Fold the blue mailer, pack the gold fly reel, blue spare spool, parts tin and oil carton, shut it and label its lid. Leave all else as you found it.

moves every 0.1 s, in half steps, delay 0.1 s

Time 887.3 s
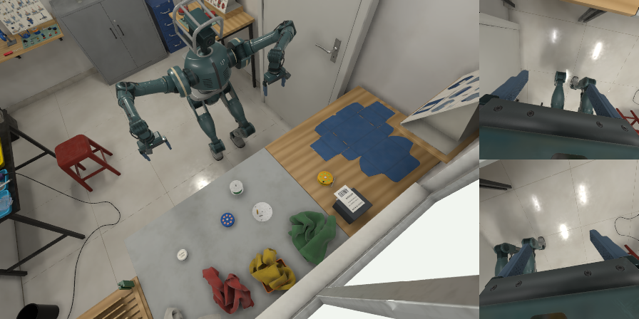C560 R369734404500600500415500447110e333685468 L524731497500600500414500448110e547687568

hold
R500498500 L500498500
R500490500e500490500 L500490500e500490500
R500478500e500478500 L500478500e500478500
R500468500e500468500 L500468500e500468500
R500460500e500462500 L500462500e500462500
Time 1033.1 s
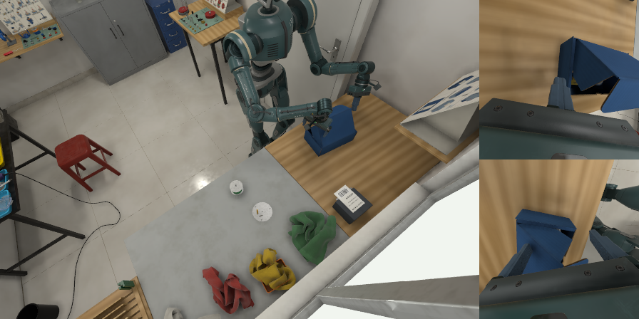C560 R571740430497598520421485560109e500703432 L629747462486586451409469471000e595733542

R511486505520512525500e551462504
R520490511513520515500e536470502 L502500499
R530496516507530507500e521480503
R533498516505534504500e516492506
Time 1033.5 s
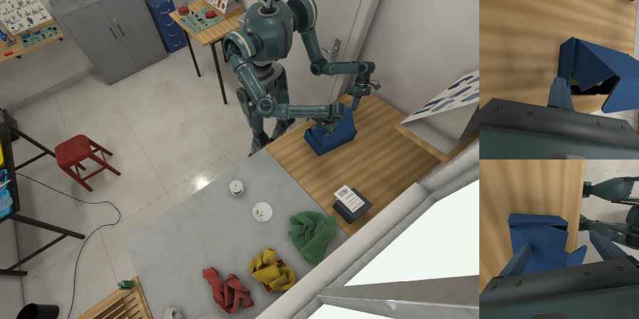C560 R574737432484592535433464564109e510695432 L629747462486586451409469471000e595733542

R535500520504534502500
R537500518504536502500
R533500516504534502500
R520500511503520501500
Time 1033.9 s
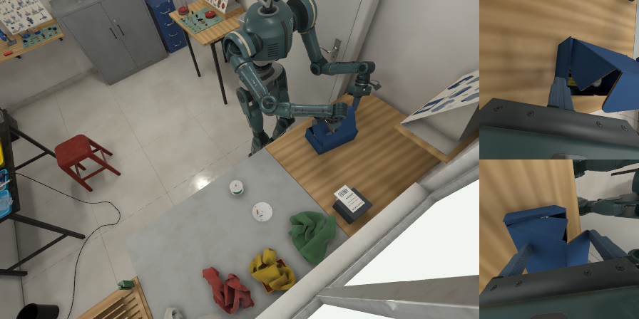C560 R581737435492591541453460579109e514694434 L629747462486586451409469471000e595733542

R508502504
hold
hold
R512496504500506500496
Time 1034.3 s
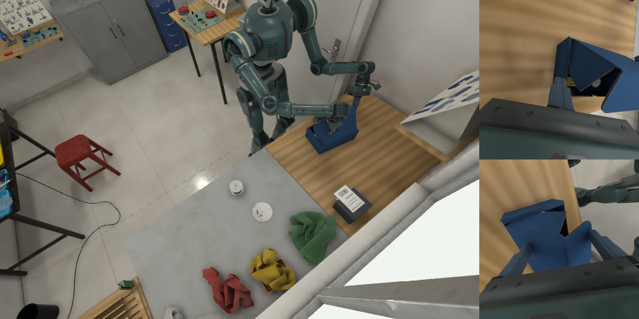C560 R584737437495590542460459582109e514695434 L629747462486586451409469471000e595733542

R521494510497510499494
R514504517488508496500
R499520520477504491500
R492528520472500488500
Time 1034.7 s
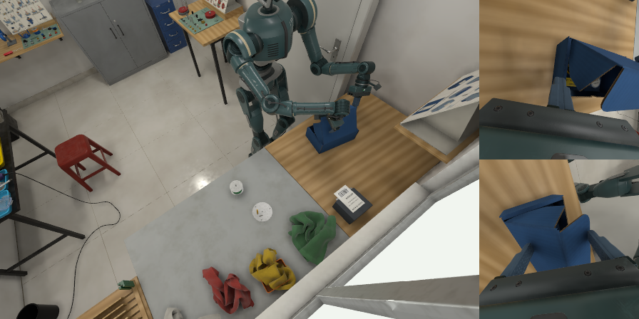C560 R587736439498592539464463586103e515695435 L629747462486586451409469471000e595733542

R492528517472498488490
R496522508479500490500
R499514498488500493490
R502512492489500495490
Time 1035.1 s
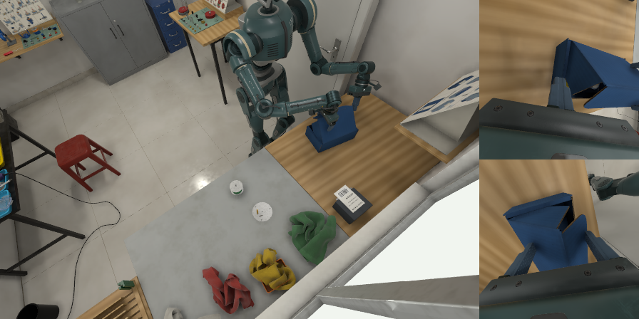C560 R586741442507598519462485591093e507700433 L629747462486586451409469471000e595733542

R503512491487500495490
R502512489487500495490
R502510489491500497490
R502508489494500499490
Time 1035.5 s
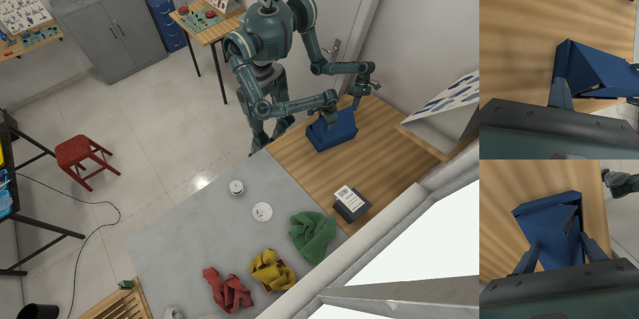C560 R587743440512599509462496592074e506700433 L629747462486586451409469471000e595733542

R502508492498500501490
R501510494497500499500e498496497
R498512501493500497500
R496518505487500495500
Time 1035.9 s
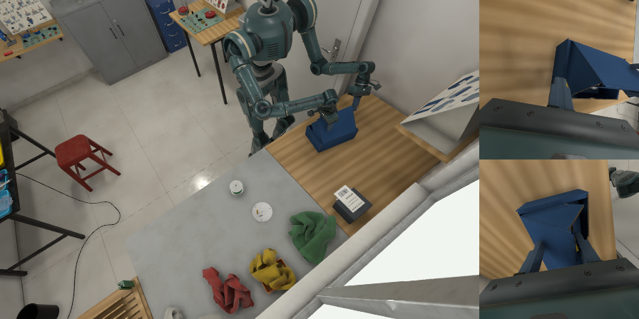C560 R587743438513599505462500592059e505700432 L629747462486586451409469471000e595733542

R496524508481500494503
R494526509481498494500
R494528509483498492504e485522506
R492526510487500495500e487526509
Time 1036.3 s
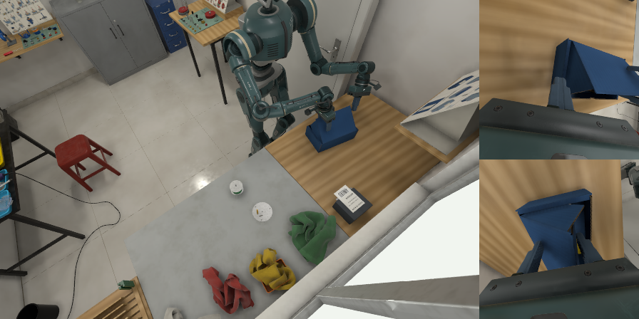C560 R587747440518598492462514591063e503702432 L629747462486586451409469471000e595733542

R492524510492500498512e492522510 L500500500
R490522514505500504500e497524514
R490520517517500508514e500526517
R489520520524500510500e503522515
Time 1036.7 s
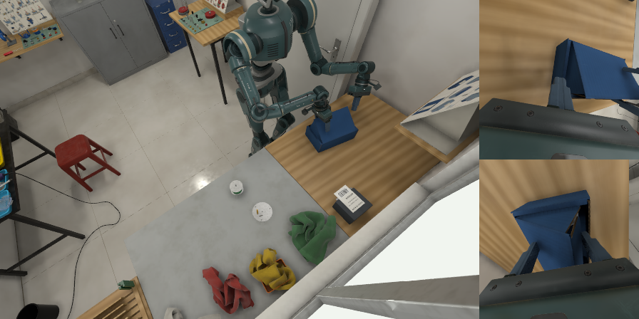C560 R586750442521597486462521590080e501707434 L629747462486586451409469471000e595733542

R490520517522500511500
R490524514517500510500
R495524506511500505500
R495524503
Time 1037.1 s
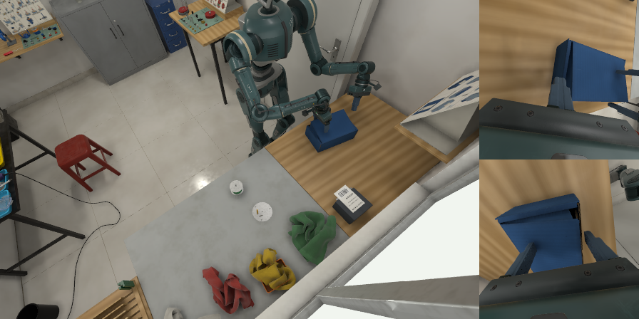C560 R584753445515599499461507592091e502710436 L629747462486586451409469471000e595733542

R496520501
R496514501
R497510499502502503500
hold
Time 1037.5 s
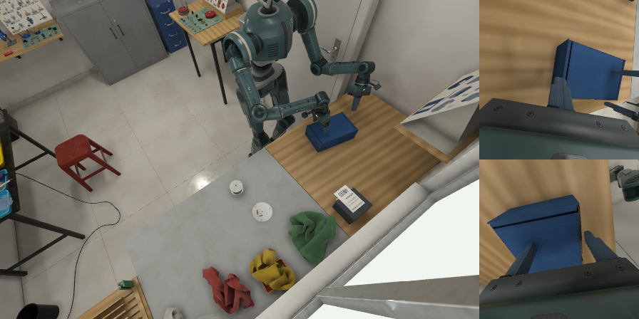C560 R584756446515599501461505592091e501711437 L629747462486586451409469471000e595733542

hold
R497460499
R497420499
R499434498
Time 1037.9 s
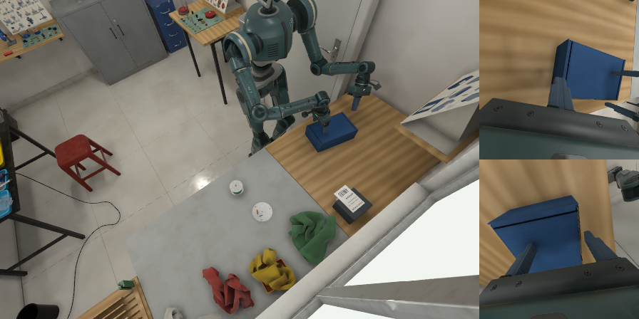C560 R584753446514599502462504592090e502710437 L629747462486586451409469471000e595733542

hold
hold
R502500499
hold
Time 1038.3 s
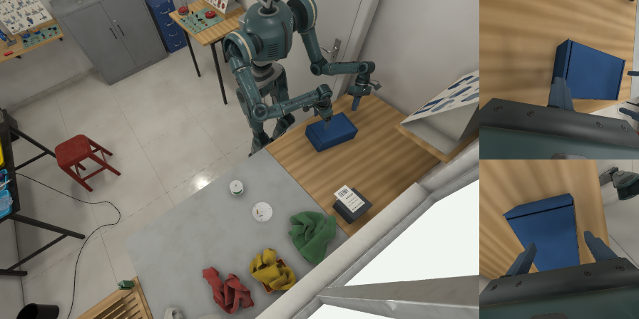C560 R584745446514599502462504592090e503707435 L629747462486586451409469471000e595733542

hold
B500499500
B500497498
B501494496
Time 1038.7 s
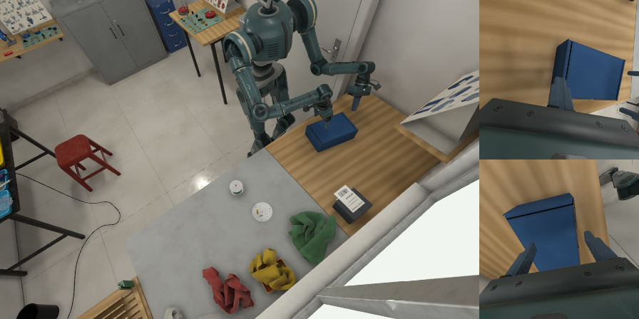C560 R584745446514599502462504592090e503707435 L629747462486586451409469471000e595733542

B501491495
B501488493
B501485491
B502481490
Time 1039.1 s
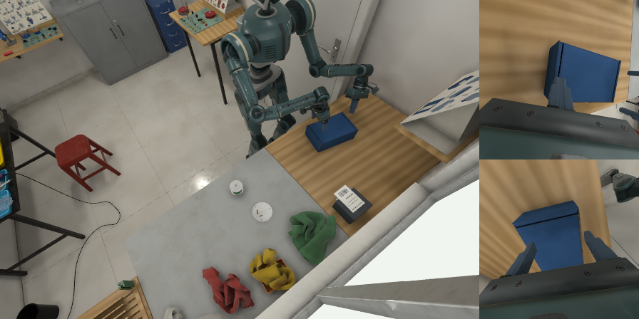C560 R579745441514599502463504593090e499707433 L624747457485586451409469473000e593733538

B502479488
B502476486
B502474485
B503472484
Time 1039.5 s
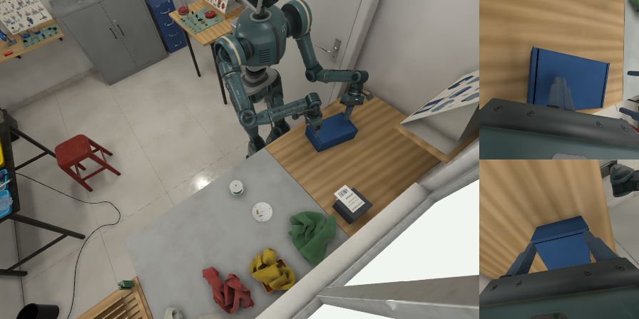C560 R568745432514599501467504594090e488707427 L614747446483586452408469477000e586733529

B503470483
B503468482
B503466481
B503465480
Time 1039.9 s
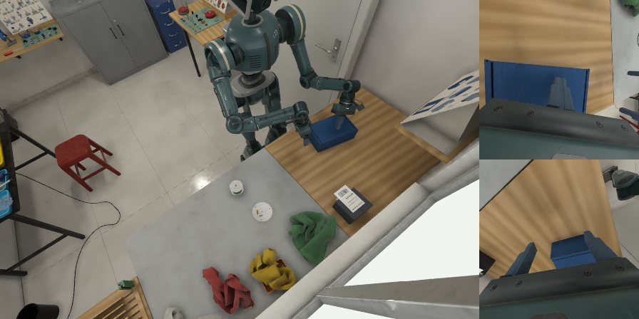C560 R552745420514599500472504596090e473707419 L599747431481586453407469482000e576733516

B503463479
B503462478
B503462478
B503462478
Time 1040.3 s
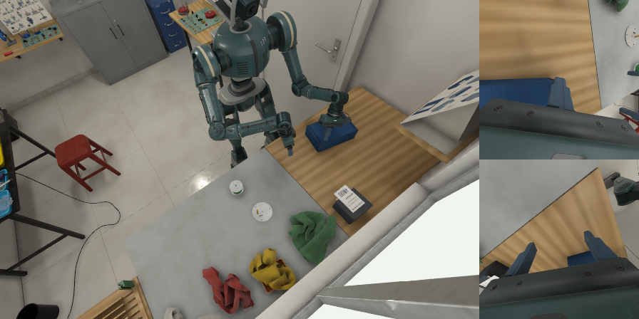C560 R532745406514599499479504598090e453707411 L579747414478586454406469488000e562733501

B503461478
B503461478
B503462478
B503462478
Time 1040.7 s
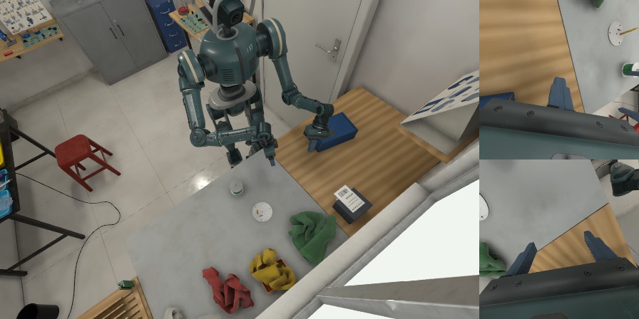C560 R510745394514599499485504599090e431707404 L558747398475586456405469494000e546733486

B503463479
B503464479
B503465480
B503466481
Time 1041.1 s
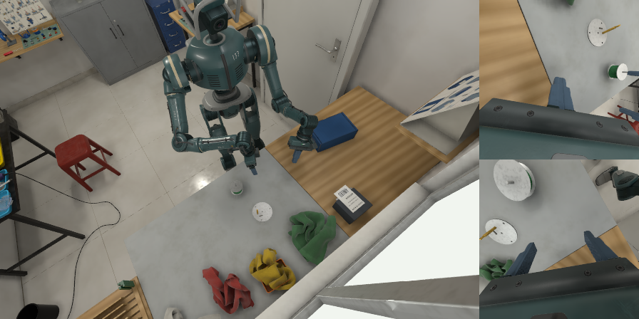C560 R488745383514599498492504600090e411707398 L536747385472586458405469501000e531733473

B502468482
B502471483
B502473484
B502475485
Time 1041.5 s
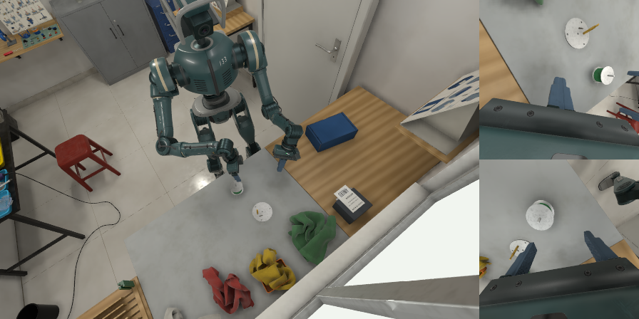C560 R469745375514599497497504600090e392707395 L518747374469586459405469506000e516733462

B502477487
B502480489
B502483490
B502486492
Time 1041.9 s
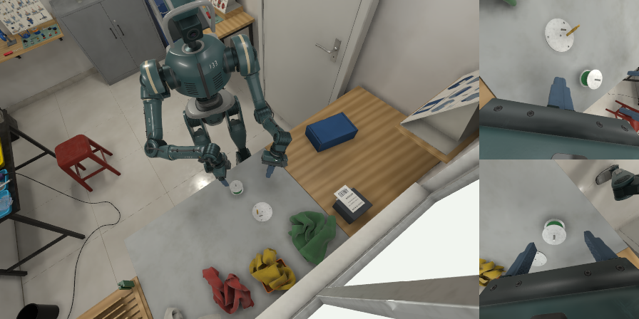C560 R456745371514599496501504600090e379707393 L504747368468586460405469509000e506733455

B501488494
B501491495
B500495496
B500498499
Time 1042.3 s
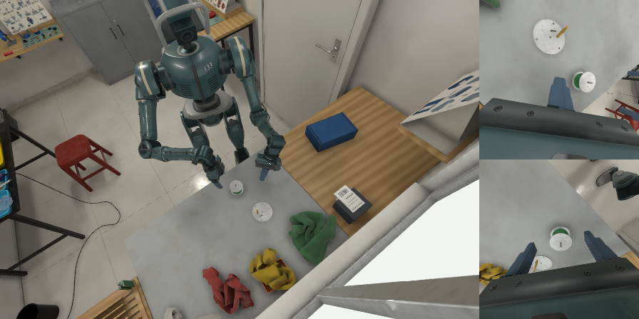C560 R449745368514599496503504600090e372707392 L497747364467586461406469511000e500733452

hold
hold
hold
L519498499495486506510
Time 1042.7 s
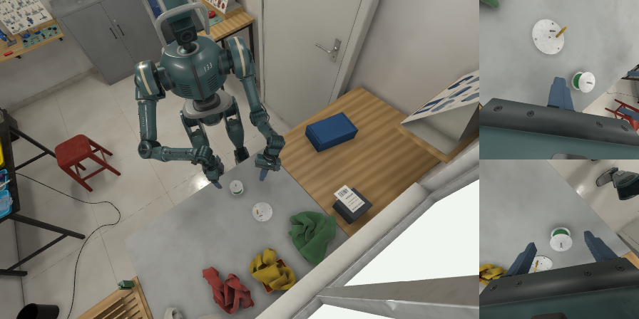C560 R449745368514599496503504600090e371707392 L497747364467586461406469511000e499733451

L540498499491474511508
L546498500490470514500
L546498500489468515503
L545496498489468515500
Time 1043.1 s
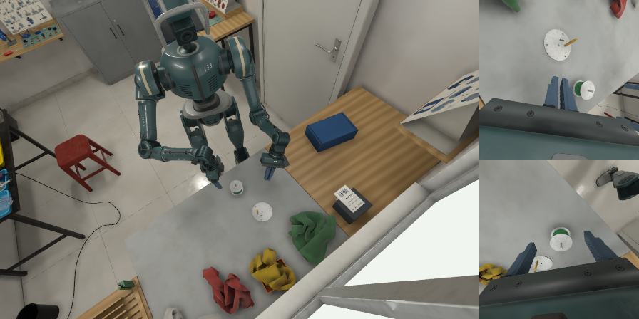C560 R449745368514599496503504600090e371707392 L506747364468580450408461496006e499735454

L547496497490468514503
L548498499489468512500
L548498499489470512503
L548496499489470512500
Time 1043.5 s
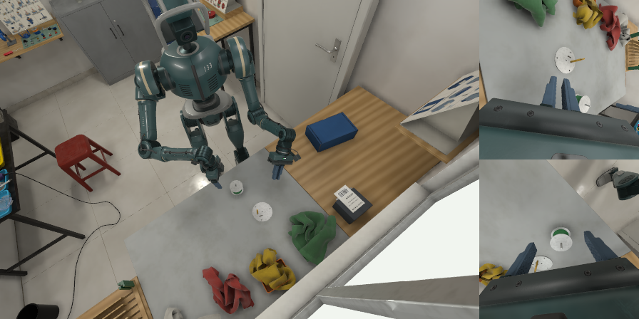C560 R449745368514599496503504600090e371707392 L516746364474572436416450478014e497737458

L546496500490468514503
L546496500489468515500
L548496499487468513503
L550498499489468512500
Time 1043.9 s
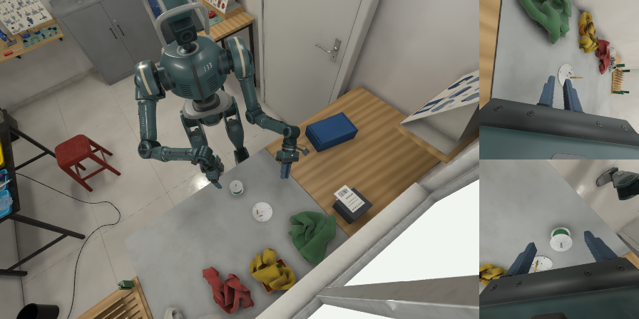C560 R449745368514599496503504600090e371707392 L526745364483564425430439464020e494738460

L549498501490468514503
L550498502489470515500e481500494
L550496502487470513503
L549496501490468514500
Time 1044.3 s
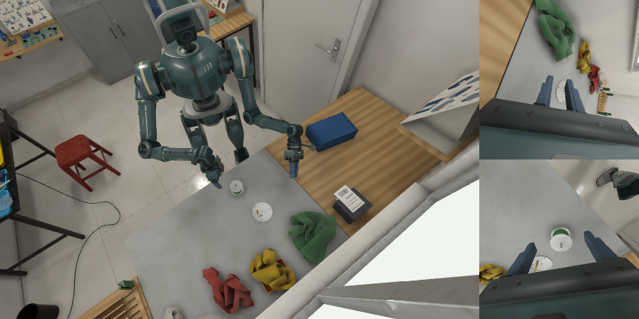C560 R449745368514599496503504600090e371707392 L538745364495556417447429455026e491739460

L549496501490468514503
L550496502489468512500
L550498502489468512503
L551498504490468514500
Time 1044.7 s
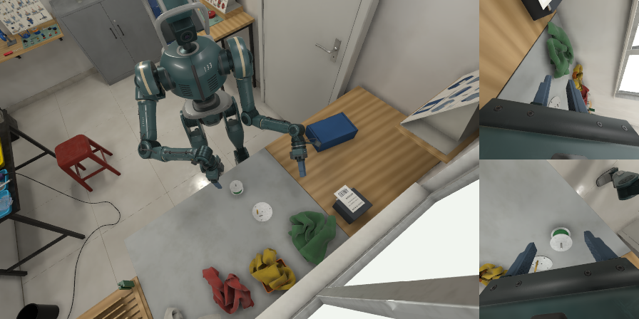C560 R449745368514599496503504600090e371707392 L549744364510550414466420450032e488738457

L550498502489468515503
L551496504489468512500
L549498505489470512500
L549498505490470514500
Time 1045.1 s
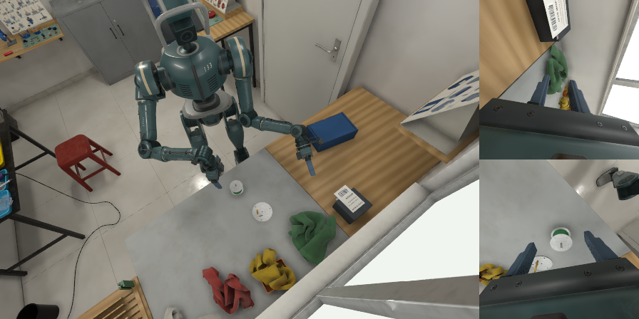C560 R449745368514599496503504600090e371707392 L560743365526545414488414451035e486736454

L551498504490468514505
L549498505490468514500
L549500505489468515503
L553504503487468513500
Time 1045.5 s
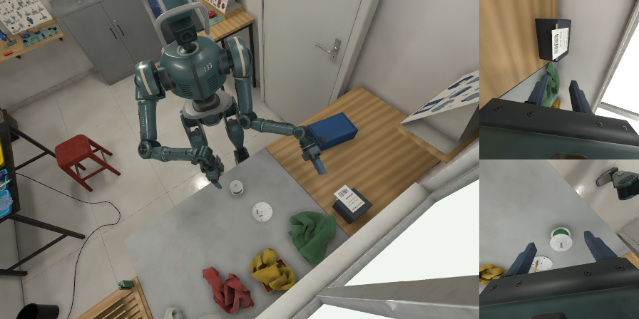C560 R449745368514599496503504600090e371707392 L571743366540542419508410458043e485734448

L554514497487470509500
L546540478484482501500
L538560467481492494500
L523548480488496493500
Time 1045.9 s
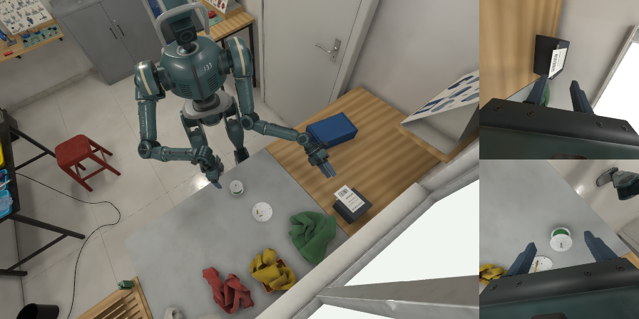C560 R449745368514599496503504600090e371707392 L582749363552534422519406471043e488731444

hold
L497500499
hold
L504504495
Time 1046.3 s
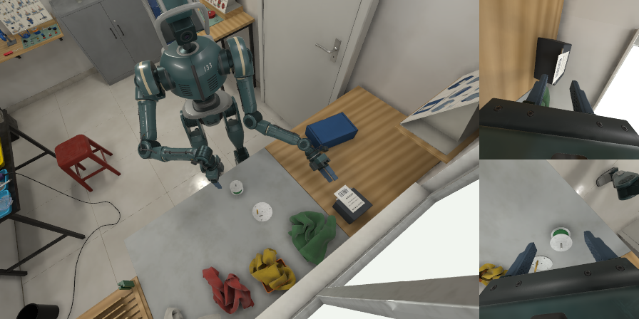C560 R449745368514599496503504600090e371707392 L583753361554531422517405475043e492732447

L519518475500502500500
L533528456500502500495
L537524451
L533510456500500500485
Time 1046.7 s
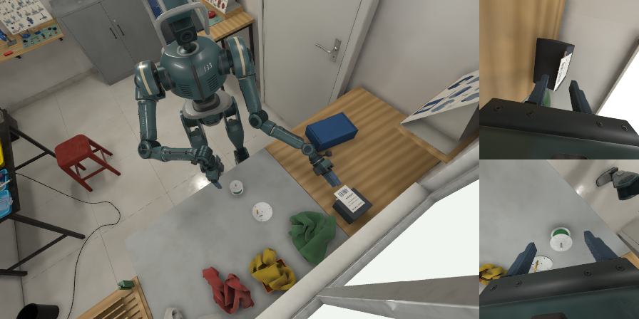C560 R449745368514599496503504600090e371707392 L588758355553531421517405475038e499730445

L519500475
L508498490500500500482
L501496497
L500494500500502500483
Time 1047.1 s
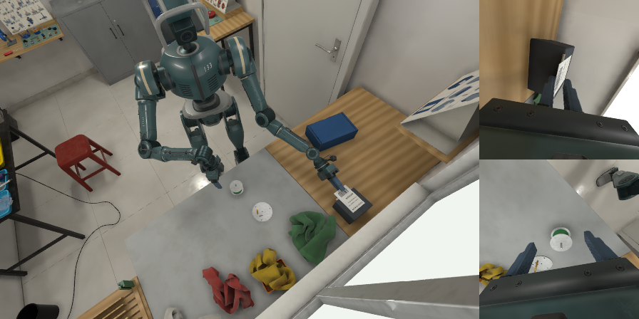C560 R449745368514599496503504600090e371707392 L592758350554531421517405475012e508725442

hold
L499498503
hold
hold
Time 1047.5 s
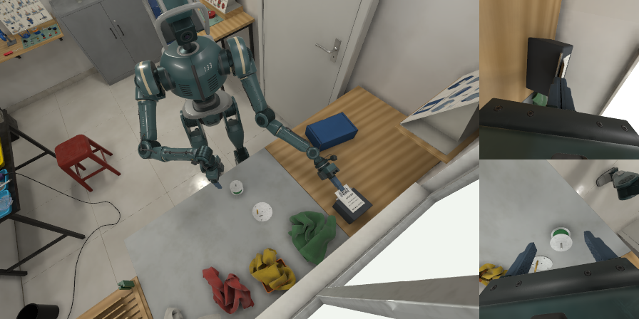C560 R449745368514599496503504600090e371707392 L592757350553530421517405475000e508725442

hold
hold
L489472515
L479444529
L472428541
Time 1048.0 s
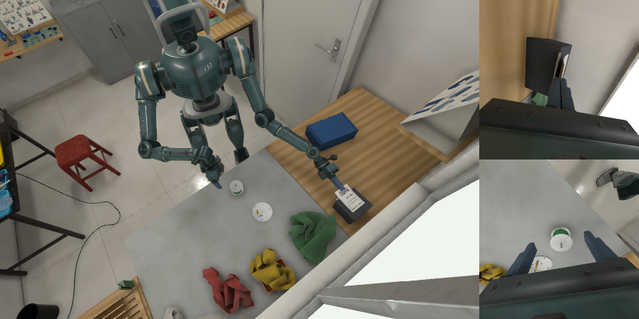C560 R449745368513599496503504600090e371707392 L591754351553530421517405475000e505726442

L473422550
L480434567e450514508
L489452580500504500500e470520523
L499476590500506500500
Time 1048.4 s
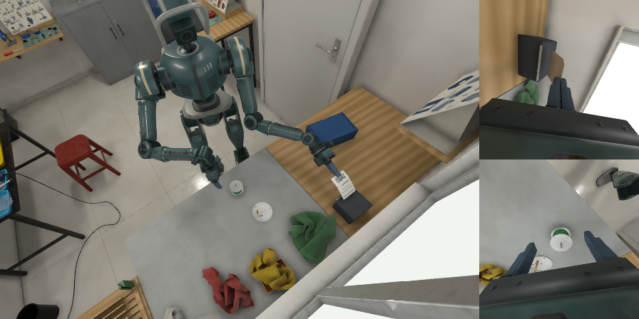C560 R449745368514599496503504600090e371707392 L586739362553531421517405474000e492729442

L506492598500508500500
L510498600500508500500
L510500600500508500500
L510502600500510500500
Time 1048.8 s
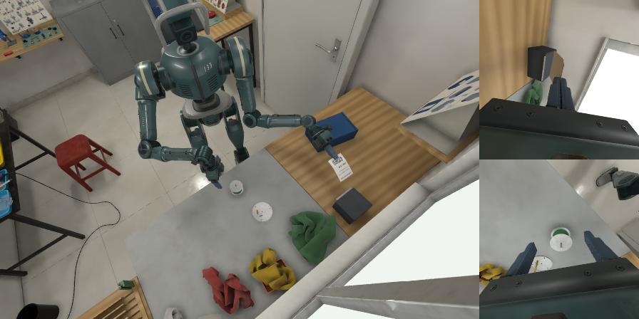C560 R449745368514599496503504600090e371707392 L586736383549531419516405473000e491736453

L510502600499510498500
L512500599499508498500
L512502599500508500500
L511502601500508500500
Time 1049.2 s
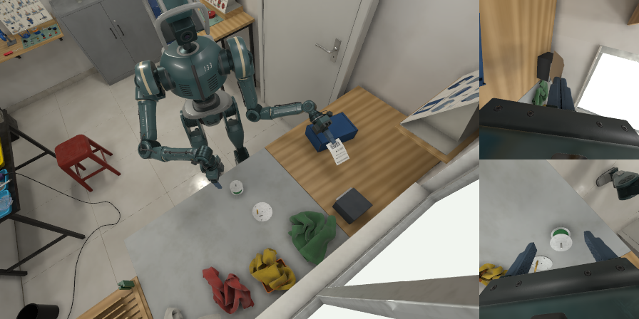C560 R449745368514599496503504600090e371707392 L589736405544531415514405473000e495741468

L510502600500508500500e517506556
L510502600500508500500
L510502597500508500500
L512502599500508500500
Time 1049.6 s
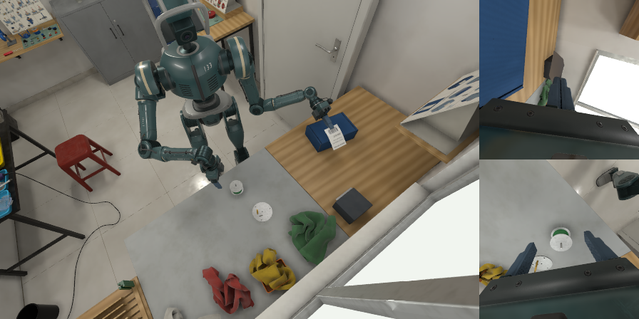C560 R449745368514599496503504600090e371707392 L591736428539531413512405472000e499742482

L510502593500506500500
L506502554
L501500516
hold
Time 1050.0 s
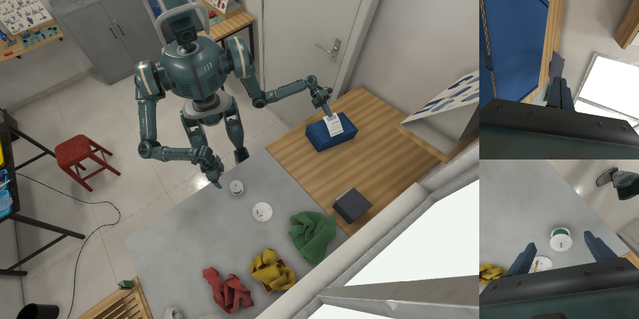C560 R449745368514599496503504600090e371707392 L593737446535531411511405471000e502742493

hold
hold
hold
L502502499
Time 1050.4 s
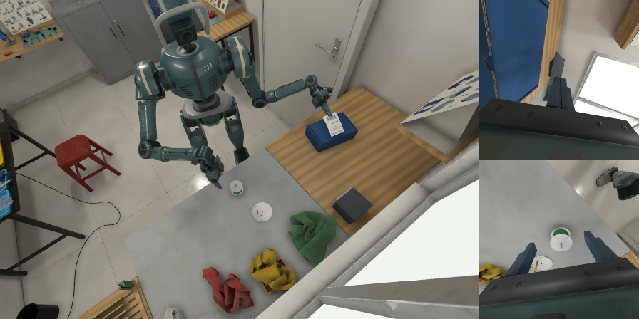C560 R449745368514599496503504600090e371707392 L593737446535531411511405471000e502742493

L503502501
hold
hold
hold
